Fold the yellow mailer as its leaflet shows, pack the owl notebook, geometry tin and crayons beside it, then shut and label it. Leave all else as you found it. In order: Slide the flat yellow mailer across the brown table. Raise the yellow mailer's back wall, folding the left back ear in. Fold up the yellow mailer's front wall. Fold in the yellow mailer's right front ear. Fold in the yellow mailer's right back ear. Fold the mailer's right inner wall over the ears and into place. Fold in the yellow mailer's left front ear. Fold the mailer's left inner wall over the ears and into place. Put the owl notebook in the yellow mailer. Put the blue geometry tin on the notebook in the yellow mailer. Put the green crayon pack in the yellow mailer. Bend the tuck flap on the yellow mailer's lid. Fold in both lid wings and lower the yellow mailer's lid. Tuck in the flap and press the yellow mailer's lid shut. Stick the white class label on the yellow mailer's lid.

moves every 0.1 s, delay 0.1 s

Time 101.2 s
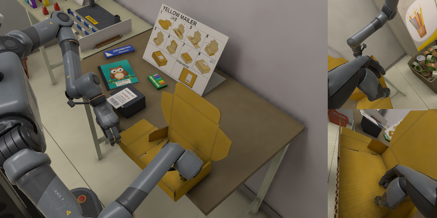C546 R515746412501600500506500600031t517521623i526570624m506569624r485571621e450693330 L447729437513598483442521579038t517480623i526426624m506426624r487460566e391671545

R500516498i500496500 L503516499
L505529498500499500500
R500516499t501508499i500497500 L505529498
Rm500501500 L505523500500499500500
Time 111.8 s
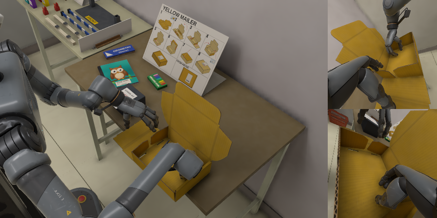C546 R515746412501600500506500600028t517524623i525567624m506570624r485571621e450693330 L473729452523597493407524528092t516508623i528400625m506399624r483401621e372729504

L466511510496515492500t500487500i499512500m500512500r501511500
L465513511495514490500t500486500i499512500m500512500r501511500
L465516511494512488500t500486500i499512500m500512500r501511500
Rt500501500 L465518512493508486500t500498500i500501500m500504500r500506500
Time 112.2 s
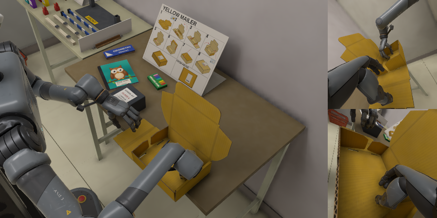C546 R515746412501600500506500600028t517524623i525567624m506570624r485571621e450693330 L457734456536591480420541544060t517491623i527416625m506415624r484415621e345724515

L466519513491505485500t501493500i500503500m500501500r500505500
L469520512491503485500t500499500i500502500m500502500r500502500
L472522512491502486500t500496500i500505500m500505500r500504500
L478528510493501489500t500497500i500504500
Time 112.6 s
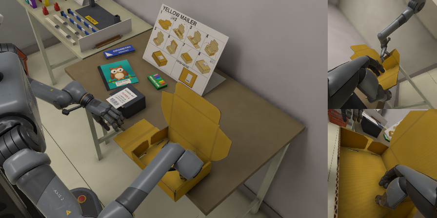C546 R515746412501600500506500600028t517524623i525567624m506570624r485571621e450693330 L442741461554577467435564541052t517487623i527419625m506418624r484419621e320709521

Rt500502500i500502500 L488536508496500494500t500495500m500501500
L496537504498500497500t501486498i499507499m500503499
L502533501t500499500i500502500m500501500
R500516498t500504500i500500501m500499500 L507525496t500503500i500499500
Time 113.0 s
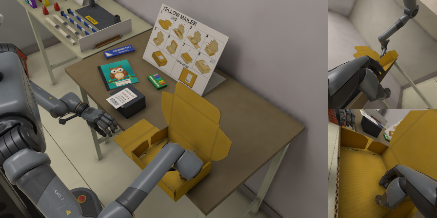C546 R515746412501600500507500600028t517524623i525568623m506570624r485571621e450693330 L438754463560571464439570538040t517479623i526424624m506421624r485421621e320706523

Rt500505500i500499501 L512517491m500500501
Rt501506500 L515511487
Rt500505499 L516507485500500501500
Rt500503500 L514500487
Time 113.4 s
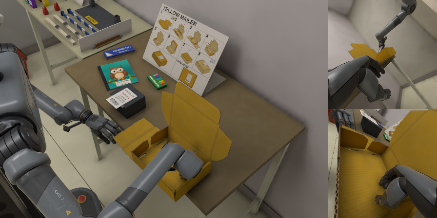C546 R515746412501600500507500600027t517525623i525567624m506569624r485571621e450693330 L442761459560571463439570538045t517484623i526422625m506423625r485421621e324712520

Rt501502500i500501500 L510494491
Rt501502500m500501500 L509486493m500498500
Rt502502500i500504501 L510478494501501503500m500498500
R499516498t502501500 L512470495502503504500m500498500
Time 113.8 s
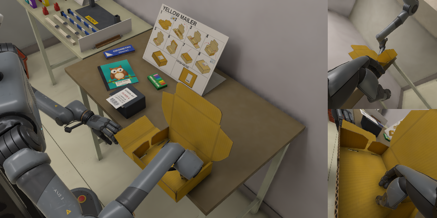C546 R515746412502600499507501600027t515524623i525566623m506570624r485571621e450693331 L445754456560571463440571537046t517485623i526422625m506422625r485421621e325715517

L515464497503504505500
L520461498504505506500
R499516499 L528459498505505507500e534506514
L536462496505505507500
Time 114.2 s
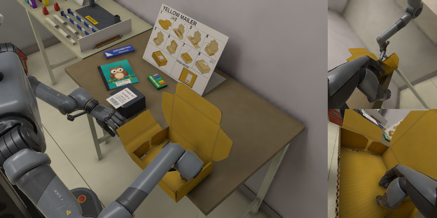C546 R515746412501600500507500600028t515524623i525566624m506570624r485571621e450693330 L453738455551577463437563545046t517485623i526422625m506422625r485421621e335716522

Rt502502501 L543465493505505507500
Ri500503501 L543472492505504507500m500498499
L538479492504502505500
L526488494502501503500
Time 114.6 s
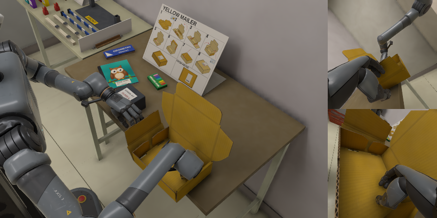C546 R515746412501600499506501600027t515524623i525566624m506570624r485571621e450693330 L469725451542584466435554554046t517485623i526421625m506421624r485421621e361717526

Rt502501500 L513496497
Rt502500500i500503501 Lm500499501
hold
hold
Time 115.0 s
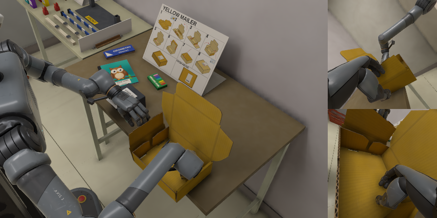C546 R515746412501600499506501600027t515524623i525566624m506570624r485571621e450693331 L472724451541585466435553554047t517485623i526421625m506421624r485421621e364717526

Ri500504501
L504501499
L512499493m500500501
L520497486501500501500
L523499483501501501500
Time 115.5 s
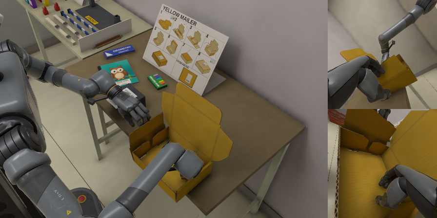C546 R515746412501600499506501600028t515523623i525566624m506570624r485571621e450693331 L474723449541585466435553554047t517485623i526421625m506421625r485421621e369718524

L521502483500502501500m500500499
Rt502502500i500503501 L518508486500502501500
L516512488501501502500
L514517490505501506500
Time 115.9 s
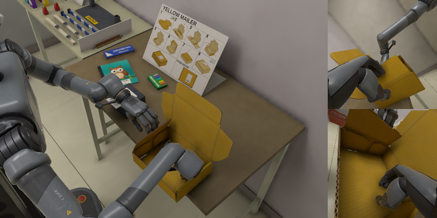C546 R515746412501600499506500600028t515523623i525566623m506570624r485571621e450693331 L482724442539585466436552556046t517485623i526423624m506422624r485421621e379719520

L513521491509502511500
L511519493511502514500
Rt502503500 L508515496510501515500
L506515498509501515500m500500501
